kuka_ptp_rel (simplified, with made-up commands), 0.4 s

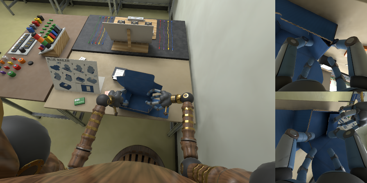R joints -19 -1 20 88 58 -84 -51, 557 -15 107, 10 84 -54, 67 35 66, 66, tips 0 -41 177, 45 0 179, 0 45 179, -38 3 176. L joints -26 -19 22 111 16 -60 -27, 551 218 83, 53 -19 -83, -71 44 -56, 76, tips 0 48 179, 48 0 179, 0 -48 179, -47 0 179. Torso joints 571. Base. Camera 99 12 1019, 49 8 -87, 16 -99 0

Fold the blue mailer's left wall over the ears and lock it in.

R: GRIP(71.7)
L: PTP_REL {A1 0.11, A2 -0.24, A3 -0.42, A4 0.16, A5 -0.48, A6 0.27, A7 0.85}
L: GRIP(73.4)
L: SET_thumb({thumb_x 0.0, thumb_y -1.0, thumb_z -0.4})
